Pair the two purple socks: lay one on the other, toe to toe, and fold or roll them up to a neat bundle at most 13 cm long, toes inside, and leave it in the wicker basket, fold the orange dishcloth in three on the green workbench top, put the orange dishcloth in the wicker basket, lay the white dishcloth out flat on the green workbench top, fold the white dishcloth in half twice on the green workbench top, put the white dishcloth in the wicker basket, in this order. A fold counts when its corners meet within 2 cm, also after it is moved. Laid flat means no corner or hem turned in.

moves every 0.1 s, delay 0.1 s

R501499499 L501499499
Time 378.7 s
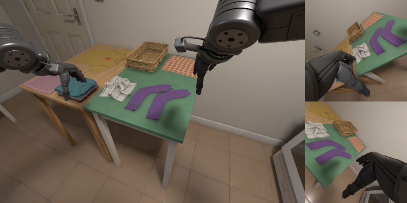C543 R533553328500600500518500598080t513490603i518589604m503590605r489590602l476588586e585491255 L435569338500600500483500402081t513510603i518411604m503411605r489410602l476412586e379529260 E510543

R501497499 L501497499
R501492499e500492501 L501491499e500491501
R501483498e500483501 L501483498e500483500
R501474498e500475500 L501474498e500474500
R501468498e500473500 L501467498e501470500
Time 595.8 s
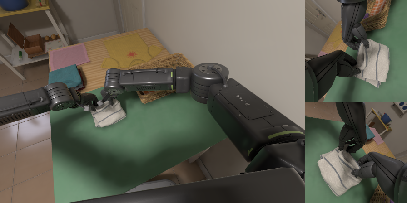C555 R453629336510599491425513565000t514541604i518555605m503552606r490548602l477549591e541568311 L434629328498599487480487403002t513459604i518445605m503444605r489451603l477449592e381556259 E492555

R491512521 L490511521503500500500
R496508512 L494507513
hold
R501500501
L501499499
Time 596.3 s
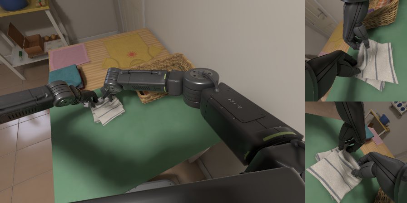C555 R450633343508599493425510565000t514541604i518555605m503552606r490548602l477549591e535571309 L430633335498599489480489403002t513459604i518445605m503444605r489451603l477449592e383558262 E492555

hold
hold
R499503504501500501500 L498503504501500500500
R496509510502499502500 L495509510503500500500e504502506
R493515517502499502500 L492514516504501500500
R491518520503499503500 L491517520505501499500
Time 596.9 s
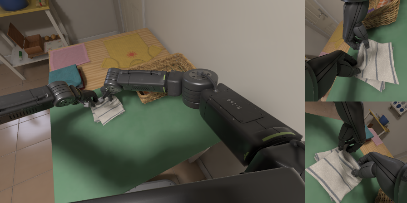C555 R449634345507600494425509565000t514541604i518555605m503552606r490548602l477549591e534572309 L430634336498600490480490402002t513459604i518445605m503444605r489451603l477449592e383559263 E492555

R491518520503499503500 L491518519505501499500
R493517518504499504500 L492517517505500499500
R495515514504500504500 L493514514505500499500
R496512511504500504500 L495512511505500499500
R498508507 L497508507
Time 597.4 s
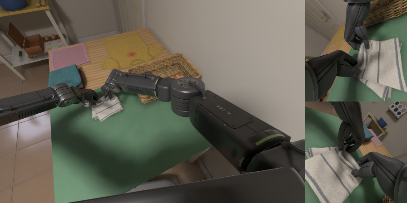C555 R445642353502600498424503564000t514541604i518555605m503552606r490548602l477549591e525576304 L426642344499600497479497402002t513459604i518445605m503444605r489451603l477449592e386562266 E492555

R499504503
hold
L500500499
hold
hold
L501500499
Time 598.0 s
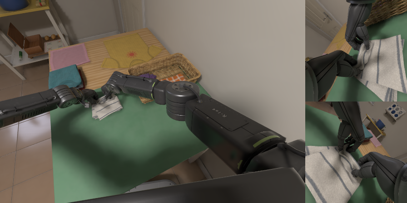C555 R444644355500600500424500564000t514541604i518555605m503552606r490548602l477549591e522577303 L425644347500600500479500402002t514459604i518445605m503444605r489451603l477449592e387564266 E492555

hold
R501499499t499502499i500497499m500499499r499502500l500503501 L501500500t500498499i499505499m500501500r500498500l500498500
R500499500t498490501i500502500m500504499r499508501l499509501 L501499501t499510501i499499500m500497500r500492500l500493500
R500499501t498478501i500507500m500510500r500510500l499513500 L502499502t499522501i500494500m500494500r501491500l501491500
R499499501t498476500i500508500m500510500r500510500l500511500 L502499502t499523500i500492500m500494500r501491500l500491500
R499498500t499478499r500509500l501508499 L503499502r500492500l500492500
R499498500t500490499 L502499502
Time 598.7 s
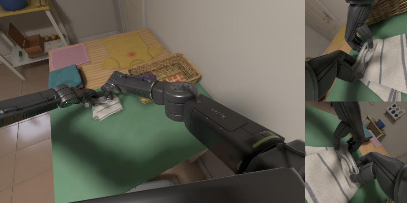C555 R443644356500600500424500564023t513524605i518560605m503560606r489557602l476561592e521577302 L425644347500600500479500402024t513476605i518440605m503439605r490442603l477441592e387564267 E492555

R500498500t500497500r500503500 L502499502t500503500
R500498500t500501500l500501500 L502499502
R499499500 L502499502
Rt500501500
R500494499 L501494501
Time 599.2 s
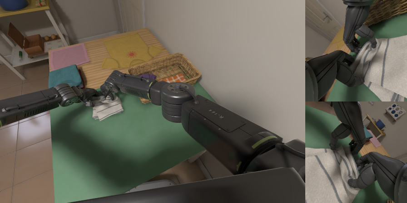C555 R442644357500600500424500564034t512515604i518563605m503562605r489563602l477565592e519576301 L425644349500600500479500402034t512484604i518437605m503438605r489437603l477436592e388564268 E492555

R501487499 L501488500
R505480500 L498480497501501500500
R511475501500498501500e522488515 L494475493501502500500
R516474501500497501500 L490474490500503500500
R520475501500496500500 L487476487500504500500
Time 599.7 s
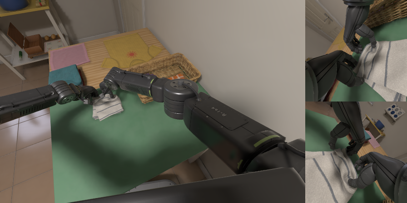C555 R443639357500600500423500564034t513516604i518563605m503562605r489563602l477565592e522574303 L425639348500600501478501402034t512484604i518437605m503438605r489437603l477436592e386562266 E492555

R520478501500496500500 L486479487500505500500
R519481501500496500500 L487482487500505500500
R514487500 L491487490
R509492500 L495492494
hold
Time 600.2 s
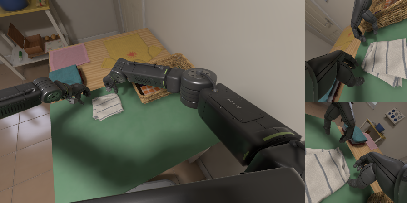C555 R450631358500600500420500560034t513516604i518563605m503562605r489563602l477565592e534570309 L419631344500600501472501404034t512484604i518437605m503438605r489437603l477436592e381556260 E492555

hold
hold
R490499495500499505500t500496500i500504500m500505500r500504500l500504500 L502502493498511500500
R480500491501498509500t500492500i500508500m500508500r500508500l500507500 L503505487497521500500
R472500488502497512500 L503507483497529500500
